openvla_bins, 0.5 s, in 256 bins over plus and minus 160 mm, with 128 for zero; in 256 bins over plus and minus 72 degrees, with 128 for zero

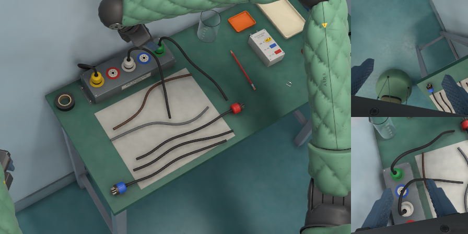R -76 -230 1449, 37 18 91, 47 81 -35, 55. L -398 168 1117, -8 44 89, 22 -87 45, 110. Camera 1424, 9 -44 -89

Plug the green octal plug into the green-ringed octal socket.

128 128 126 128 128 128 126 128 128 128 128 128 128 255
